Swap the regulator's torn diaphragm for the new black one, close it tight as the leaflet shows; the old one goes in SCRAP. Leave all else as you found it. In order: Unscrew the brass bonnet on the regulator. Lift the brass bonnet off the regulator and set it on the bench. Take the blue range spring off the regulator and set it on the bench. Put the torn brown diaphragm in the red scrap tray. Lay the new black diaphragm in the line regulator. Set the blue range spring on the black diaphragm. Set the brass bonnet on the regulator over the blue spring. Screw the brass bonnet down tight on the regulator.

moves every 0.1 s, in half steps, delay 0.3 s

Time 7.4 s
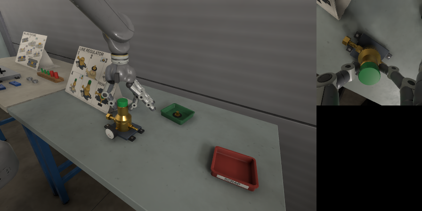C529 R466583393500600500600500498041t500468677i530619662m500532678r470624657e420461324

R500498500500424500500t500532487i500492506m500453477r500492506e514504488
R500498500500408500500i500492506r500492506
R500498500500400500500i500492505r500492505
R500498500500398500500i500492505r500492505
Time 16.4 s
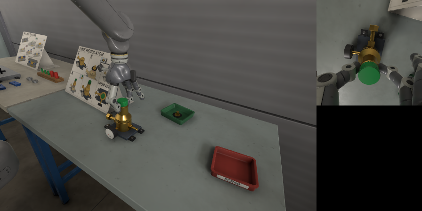C529 R467583393500600500535500594036t500469675i530599675m500529677r470603673e425462319

R502498499498396499500
R502498499500396500500
R501498498500396500500
R501498498498396499500
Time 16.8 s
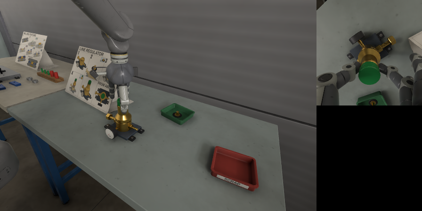C529 R467582393500600501465500594036t500470675i530599675m500529678r470601674e430464315

R500498500498396499500e534520479
R500498500500396500500
R501498498500394500500
R500498500500394500500
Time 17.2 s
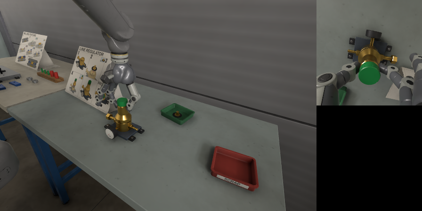C529 R467582393500600500405500531036t500470675i530599675m500529678r470601674e436467311

R500498500500396500500
R501498498500424500500
R501498498501468498500
R501500498501494498500
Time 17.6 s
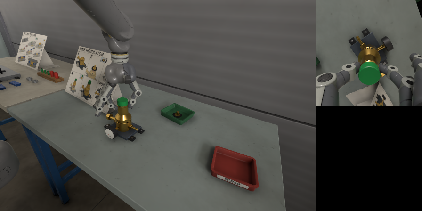C529 R467582393500600500412500452036t500470675i530599675m500529678r470601674e443472306

hold
Rt500530488i500499500m500455478r500506497
Rt500515495m500477492r500503498
R501500498500504500500t500499500i500501500m500499500r500499500
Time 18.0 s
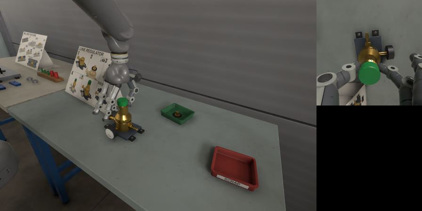C529 R467582393500600500434500425036t500470675i530599675m500529678r470601674e445474305

Rt500498500i500501500m500501500r500497502
R500500500500506500500t500497500m500502500r500495503
R500500500500532500500t500497500m500503500e496496501
R498500499500570500500t500496500i500508495m500504500r500507495
